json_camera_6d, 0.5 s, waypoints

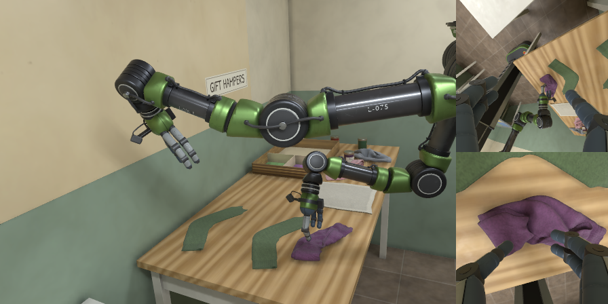R 289 267 1239, 17 89 42, 52 -44 73, 55, tips 0 -37 145, 12 35 146, -12 35 146. L -111 18 936, 54 81 23, -34 -4 94, 100, tips 0 59 145, 12 -58 147, -12 -58 147. Base. Camera 1500, -8 -95 -29
{"right": {"position": [0.289, 0.267, 1.239], "rotation": [-0.837, -0.092, 0.540, 0.520, -0.442, 0.730], "gripper": 0.055, "thumb": [0.000, -0.037, 0.145], "index": [0.012, 0.035, 0.146], "middle": [-0.012, 0.035, 0.146]}, "left": {"position": [-0.111, 0.018, 0.936], "rotation": [-0.770, 0.585, -0.255, -0.339, -0.037, 0.940], "gripper": 0.100, "thumb": [0.000, 0.059, 0.145], "index": [0.012, -0.058, 0.147], "middle": [-0.012, -0.058, 0.147]}, "base": [0.000, 0.000, 0.000]}

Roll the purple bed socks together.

{"right": {"position": [0.262, 0.278, 1.195], "rotation": [-0.839, -0.091, 0.536, 0.530, -0.356, 0.770], "gripper": 0.055, "thumb": [0.000, -0.036, 0.145], "index": [0.012, 0.036, 0.147], "middle": [-0.012, 0.035, 0.146]}, "left": {"position": [-0.111, 0.019, 0.936], "rotation": [-0.770, 0.584, -0.255, -0.339, -0.036, 0.940], "gripper": 0.100, "thumb": [0.000, 0.059, 0.145], "index": [0.012, -0.058, 0.147], "middle": [-0.012, -0.058, 0.147]}, "base": [0.000, 0.000, 0.000]}
